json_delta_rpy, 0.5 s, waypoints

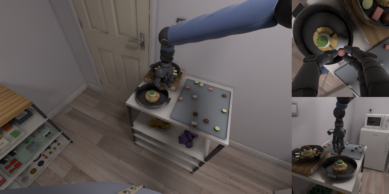R 789 125 113, 0 0 -100, 65 -76 0, 14, tips 0 -19 176, 15 18 178, -15 18 178. Camera 133 23 740, 63 22 -75, 32 -95 0

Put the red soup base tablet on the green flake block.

{"arm": {"position": {"x": -31.4, "y": 68.0, "z": 8.7}, "rotation": {"roll": 0.1, "pitch": 0.1, "yaw": 0.0}, "grip": 0.00, "thumb": {"thumb_x": 0.0, "thumb_y": 3.2, "thumb_z": -1.0}, "index": {"index_x": 0.0, "index_y": -2.6, "index_z": -0.8}, "middle": {"middle_x": 0.0, "middle_y": -3.2, "middle_z": -1.3}}}
